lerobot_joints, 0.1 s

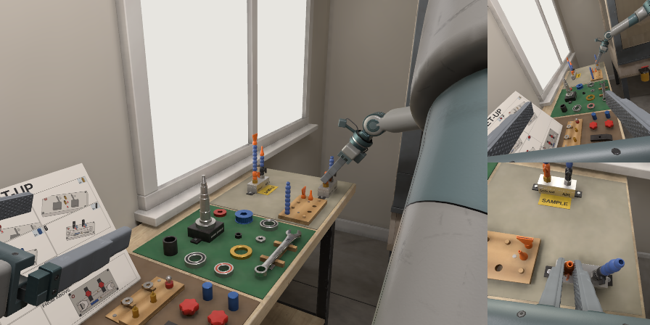R joints 23 60 -39 80 67 -39 -5, 650 -541 65, 57 13 -81, 22 -97 1, 16. L joints -13 41 34 110 -63 80 -74, 450 399 328, 46 -86 -22, -88 -42 -20, 128. Torso joints 917. Base. Camera 37 539 525, 65 -69 -31, -73 -68 -1
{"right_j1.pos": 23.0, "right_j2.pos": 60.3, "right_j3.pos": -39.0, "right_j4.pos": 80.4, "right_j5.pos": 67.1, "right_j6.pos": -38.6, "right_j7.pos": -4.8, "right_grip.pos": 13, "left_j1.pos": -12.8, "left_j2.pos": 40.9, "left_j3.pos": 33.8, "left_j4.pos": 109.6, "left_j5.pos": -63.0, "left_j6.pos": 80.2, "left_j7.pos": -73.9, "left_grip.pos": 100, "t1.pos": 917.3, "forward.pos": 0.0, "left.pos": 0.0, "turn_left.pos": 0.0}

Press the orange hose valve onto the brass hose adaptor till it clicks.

{"right_j1.pos": 23.2, "right_j2.pos": 59.9, "right_j3.pos": -39.3, "right_j4.pos": 79.7, "right_j5.pos": 67.4, "right_j6.pos": -39.3, "right_j7.pos": -5.2, "right_grip.pos": 0, "left_j1.pos": -12.6, "left_j2.pos": 41.0, "left_j3.pos": 33.7, "left_j4.pos": 109.8, "left_j5.pos": -63.0, "left_j6.pos": 80.0, "left_j7.pos": -73.6, "left_grip.pos": 100, "t1.pos": 916.1, "forward.pos": 0.0, "left.pos": 0.0, "turn_left.pos": 0.0}
